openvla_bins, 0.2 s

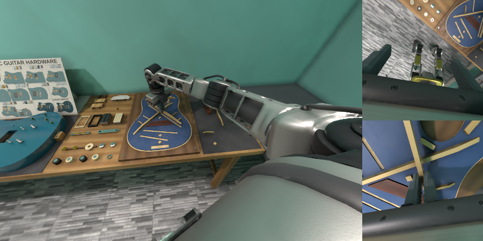R -102 -58 654, 5 67 74, 66 -58 47, 7. L -351 -146 132, 0 69 72, 86 -37 35, 110. Base. Head -31 46. Camera 492, 0 -69 -72

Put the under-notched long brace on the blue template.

128 128 128 128 127 127 0 128 128 128 128 128 128 255 128 128 128 128 128
